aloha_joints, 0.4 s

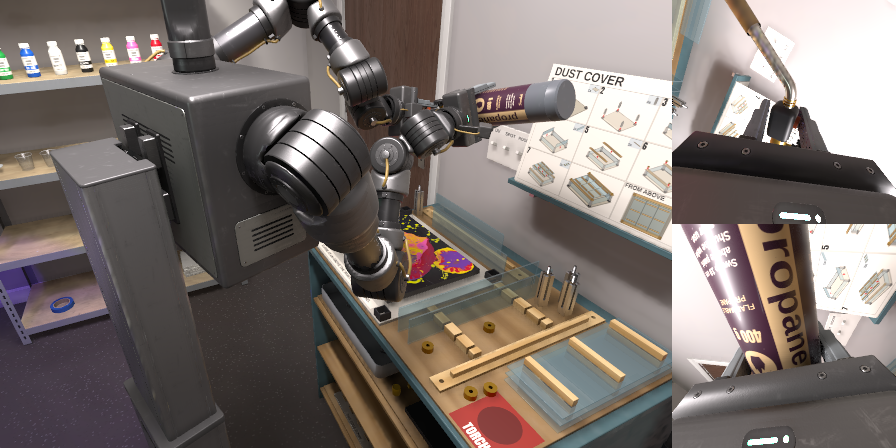R joints 29 -10 -27 123 52 -46 -146, 637 -162 1356, 99 -9 11, 8 -27 -96, 73. L joints 122 -11 -126 110 -74 -53 138, 628 -11 1309, 96 -13 -25, 28 23 93, 39. Torso joints 918. Base. Camera -233 -652 1588, 57 67 -48, 75 -66 -3
[2.125, -0.191, -2.192, 1.912, -1.298, -0.921, 2.410, 0.35, 0.512, -0.183, -0.467, 2.140, 0.912, -0.796, -2.553, 0.67, 0.918, 0.000, 0.000, 0.000]

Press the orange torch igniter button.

[2.129, -0.191, -2.188, 1.918, -1.305, -0.918, 2.414, 0.26, 0.515, -0.189, -0.465, 2.149, 0.920, -0.804, -2.579, 0.58, 0.918, 0.000, 0.000, 0.000]
